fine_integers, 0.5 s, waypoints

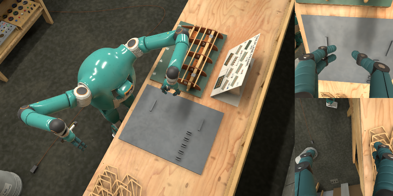R 225 -455 236, 4 3 -100, 98 18 5, 126, tips 0 -75 146, 12 74 147, -12 74 147. L 412 150 192, -5 -1 -100, 95 30 -5, 34, tips 0 26 145, 12 -25 146, -12 -25 146. Base. Camera 911 -470 1681, -35 30 -89, 73 68 -6
22536,-45496,23639,20018,23994,743,12610,0,-7490,14558,1151,7365,14673,-1152,7365,14673,41192,14954,19234,-18436,-25062,580,3370,0,2614,14528,1151,-2451,14639,-1152,-2482,14644,0,0,0

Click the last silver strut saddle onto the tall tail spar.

done
